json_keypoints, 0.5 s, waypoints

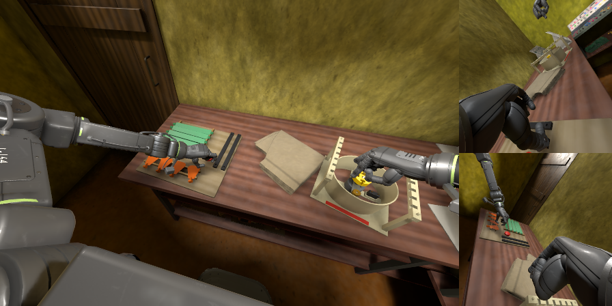R 416 -228 1082, 9 29 -95, 67 69 27, 0, tips 18 37 68, 14 40 105, 5 37 63, -9 34 55, -19 32 50. L 484 191 906, 17 -31 -94, -47 81 -35, 17, tips 14 -18 91, 14 -58 92, 6 -37 62, -8 -34 55, -18 -33 50. Base. Head 14 49. Camera 129 18 1413, 64 16 -75, 24 -97 0
{"right": {"points": [405.6, -262.7, 1196.2, 409.5, -235.0, 1079.1, 422.9, -221.2, 1084.5], "thumb": [18.1, 37.3, 67.6], "index": [14.4, 40.5, 104.7], "middle": [5.3, 36.6, 62.8], "ring": [-8.6, 33.7, 55.3], "little": [-18.8, 32.4, 50.0]}, "left": {"points": [463.8, 228.1, 1018.8, 475.2, 206.1, 900.0, 492.4, 176.5, 912.8], "thumb": [13.9, -18.3, 90.5], "index": [14.0, -57.9, 92.0], "middle": [5.5, -37.0, 61.8], "ring": [-8.5, -34.1, 55.1], "little": [-18.1, -32.9, 49.8]}, "base": [0.0, 0.0, 0.000], "head": [0.247, 0.850]}

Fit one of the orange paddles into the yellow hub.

{"right": {"points": [405.5, -261.3, 1196.5, 409.4, -233.7, 1079.3, 422.8, -219.9, 1084.7], "thumb": [18.2, 37.5, 68.5], "index": [14.3, 40.5, 105.0], "middle": [5.4, 36.7, 63.2], "ring": [-8.5, 33.6, 56.0], "little": [-19.1, 32.5, 50.6]}, "left": {"points": [425.5, 337.8, 958.0, 432.8, 295.2, 844.7, 438.1, 265.5, 861.5], "thumb": [14.6, -20.8, 90.3], "index": [14.2, -57.6, 91.4], "middle": [5.5, -37.0, 62.8], "ring": [-8.5, -34.1, 56.0], "little": [-17.9, -33.1, 49.8]}, "base": [0.0, -0.2, 0.000]}
